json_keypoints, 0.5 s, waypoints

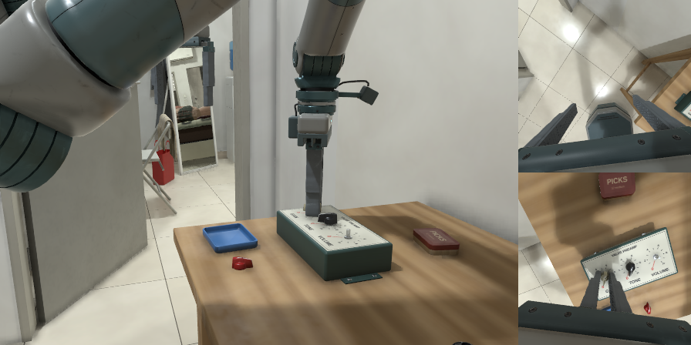R 510 -410 837, 0 0 -100, -97 -26 0, 19. L 651 -33 1003, 0 0 -100, 0 -100 0, 128. Camera -189 -660 1074, 87 44 -23, 45 -89 0
{"right": {"points": [510.1, -410.8, 957.4, 528.8, -405.4, 837.4, 491.2, -415.4, 837.4]}, "left": {"points": [651.7, -33.7, 1123.0, 651.4, -107.5, 1002.9, 651.3, 40.5, 1003.2]}}

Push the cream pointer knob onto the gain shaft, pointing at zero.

{"right": {"points": [509.7, -411.8, 961.0, 537.6, -404.0, 841.0, 481.4, -418.5, 841.0]}, "left": {"points": [651.0, -33.5, 1123.1, 650.9, -107.4, 1003.0, 650.7, 40.6, 1003.1]}}
